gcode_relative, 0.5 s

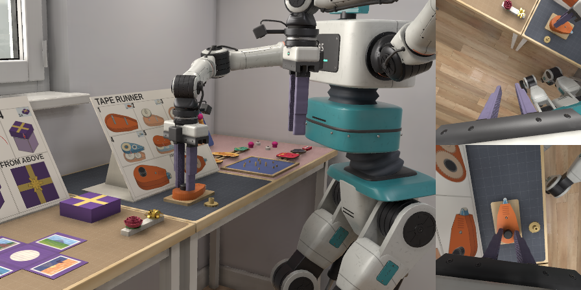R 504 -27 43, 0 0 -100, -47 88 0, 32. L 340 299 247, 0 0 -100, -20 -98 0, 38. Base. Camera 800 1308 423, -27 -94 -19, -96 27 2

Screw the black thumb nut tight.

T1 G91 G1 X0.6 Y0.4 Z0.1 A0.0 B0.0 C7.7 S11.9
